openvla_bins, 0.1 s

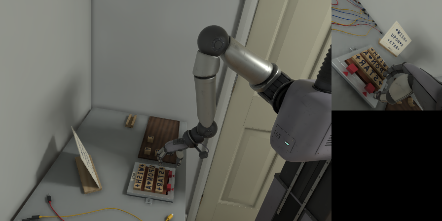R 12 197 965, -19 86 48, -98 -21 -3, 44, tips 12 12 105, 20 68 106, 5 68 106, -8 34 55. Base. Camera 1495, 14 -87 -48

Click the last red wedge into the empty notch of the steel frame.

123 120 129 128 128 128 142 128 128 128 128 128 128 128 128 128 128 128 128 128 128 128
